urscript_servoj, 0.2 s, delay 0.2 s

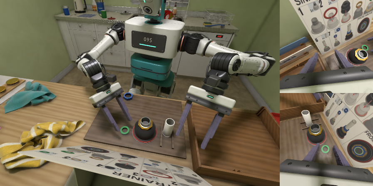R joints 67 16 -55 83 -107 77 -16, 560 53 888, 19 57 -80, 95 -32 0, 60. L joints 90 66 -74 107 -103 76 32, 566 318 962, 55 -9 -83, -16 -99 0, 74. Torso joints 271. Base. Camera 847 240 1357, -70 -28 -66, -39 92 3
servoj([1.1647, 0.2831, -0.9592, 1.4518, -1.8686, 1.3463, -0.2807]) # right
rq_move(135) # right
servoj([1.5642, 1.1582, -1.2981, 1.8673, -1.8029, 1.3180, 0.5582]) # left
rq_move(108) # left
set_torso([0.271])
set_base([0.000, 0.000, 0.0000])

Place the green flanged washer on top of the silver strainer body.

servoj([1.1193, 0.2738, -0.9929, 1.4375, -1.9070, 1.2937, -0.2964]) # right
